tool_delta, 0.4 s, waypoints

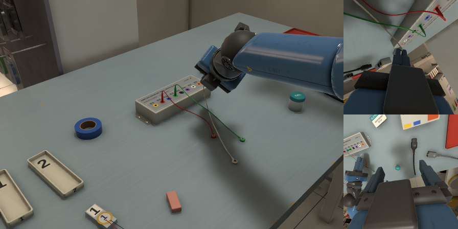R 268 201 889, 0 100 0, 81 0 58, 94. L 87 399 735, -17 66 74, -78 -54 30, 4. Camera 486, 0 56 83, 100 0 0

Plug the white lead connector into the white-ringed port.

R500500500 L491514502504514562497
